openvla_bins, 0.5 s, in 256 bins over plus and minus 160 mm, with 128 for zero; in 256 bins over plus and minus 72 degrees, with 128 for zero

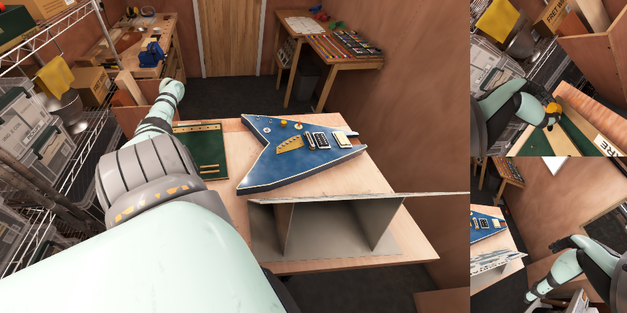R 285 -74 104, 0 66 75, 87 -38 33, 81, tips 13 -10 103, 18 89 104, 3 90 105. L -326 -143 883, 0 66 75, 100 7 -6, 16, tips 13 -24 104, 20 -53 105, 5 -54 105. Base. Head 60 49. Camera 604, 0 -66 -75

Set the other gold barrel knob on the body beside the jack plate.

128 128 128 128 128 128 255 128 128 128 128 128 128 128 128 128 154 96 92 128 135 136 6 127 129 128 128 127 129 128 127 128 128 128 128 128 128
